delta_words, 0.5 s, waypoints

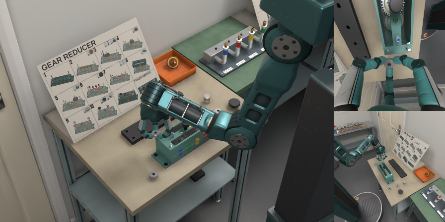R -50 1128 1030, -1 100 0, 3 0 -100, 19, tips 0 -18 151, 16 9 150, -15 9 150. Base. Camera 1243, -1 71 71, 100 1 0

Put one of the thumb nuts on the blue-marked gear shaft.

R right 16 down 4 away 12 ccw 4 close 14t500517491i478487486m522487486 B500500500
